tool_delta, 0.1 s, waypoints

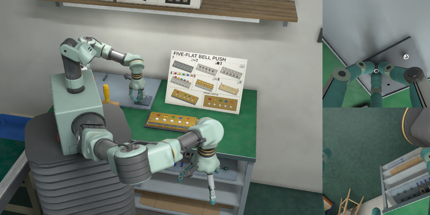R 147 978 871, 0 100 0, -30 0 96, 142, tips 0 -82 147, 71 41 147, -71 41 147. L -129 1223 1711, 1 100 0, 21 0 98, 7, tips 0 12 147, 10 -6 147, -10 -6 147. Base. Camera 1254, 0 60 80, 100 0 0

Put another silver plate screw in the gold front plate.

R499500500 L500500502500501499493t500496500i496502500m504502500 B500500499
